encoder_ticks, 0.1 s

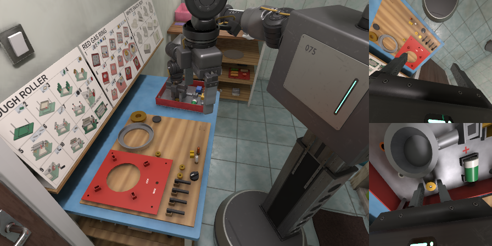R joints 63 80 -102 90 -52 -4 51, 334 -611 39, 0 1 -100, -75 66 0, 33. L joints 143 -9 -118 88 -52 53 -167, 455 -47 487, 0 0 -100, 0 100 0, 110. Torso joints 853. Base. Camera 621 331 779, -24 -69 -69, -94 33 0
2769,2961,887,3077,1461,1999,2625,33,3673,1945,705,3054,1457,2650,145,110,853,0,0,2048

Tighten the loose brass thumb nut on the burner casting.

2808,2959,836,3078,1474,2003,2327,33,3672,1945,705,3055,1457,2649,145,110,853,0,0,2048
